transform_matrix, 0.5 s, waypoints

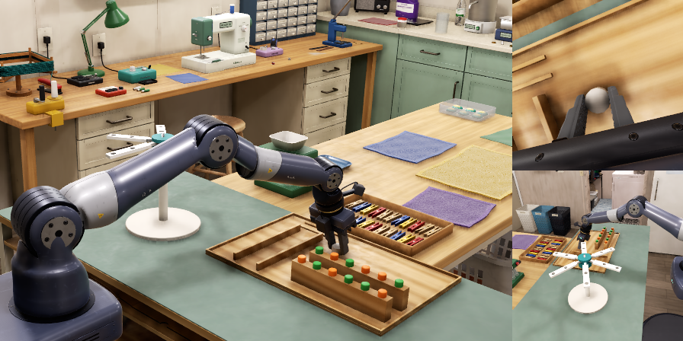R 775 -178 25, 34 -2 -94, -8 -100 -1, 30. Base. Camera -689 -1161 869, 71 61 -35, 66 -75 4
matrix: 0.938 -0.084 0.336 0.775 -0.081 -0.996 -0.022 -0.178 0.337 -0.007 -0.941 0.025; gripper: 0.030
base: 0.000 0.000 0.000

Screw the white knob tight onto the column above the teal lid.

matrix: 0.877 0.431 0.213 0.732 0.430 -0.901 0.055 -0.082 0.216 0.043 -0.975 0.137; gripper: 0.000
